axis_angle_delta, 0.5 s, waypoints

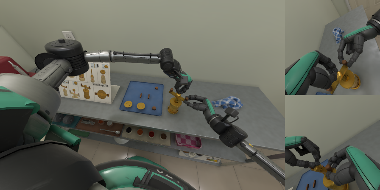R 476 -58 149, 24 92 -30, 97 -25 1, 11, tips 15 33 124, 24 58 125, 6 59 126, -10 43 55, -22 42 51. L 492 -8 182, 0 0 -100, -65 76 0, 0, tips 17 -43 121, 23 -55 125, 7 -58 125, -10 -43 56, -22 -42 51. Base. Head 23 46. Camera 102 31 559, 59 27 -76, 39 -92 -3

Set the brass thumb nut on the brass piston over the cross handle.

right position: 0.0 0.0 0.0; rotation: -0.44 0.34 -0.83 0.1; gripper: 0.0; thumb: 0.1 1.4 -0.4; index: -0.1 -0.6 -0.2; middle: 0.0 -0.9 -0.4; ring: 0.0 0.0 0.0; little: 0.0 0.0 0.0
left position: 0.8 -0.5 0.2; rotation: -0.57 -0.82 -0.04 0.3; gripper: 0.0; thumb: 0.0 -0.3 -0.1; index: -0.1 0.5 -0.2; middle: 0.0 0.5 -0.3; ring: 0.0 0.0 0.0; little: 0.1 0.0 0.1
base: 0.0 0.0 0.0
